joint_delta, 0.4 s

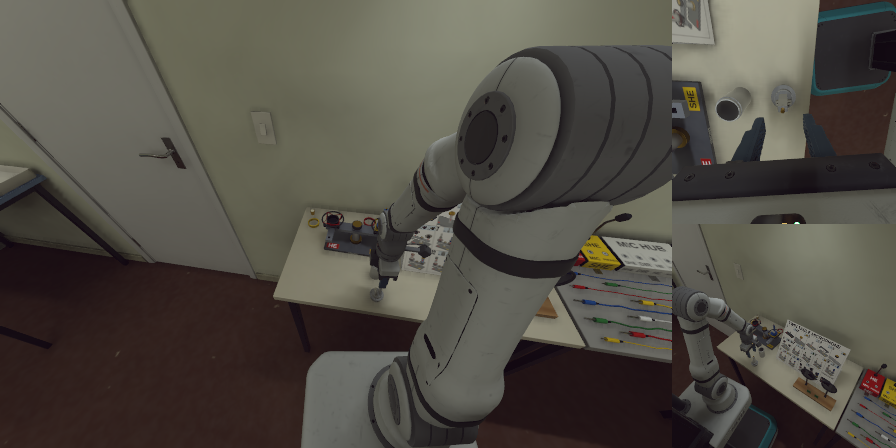R joints -3 9 143 0 28 96, 365 15 135, 0 0 -100, -100 5 0, 44. Torso joints 486. Base. Camera 4 151 739, 69 0 -72, 1 -100 0

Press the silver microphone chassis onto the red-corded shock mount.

R499574511500415500500 B500500500
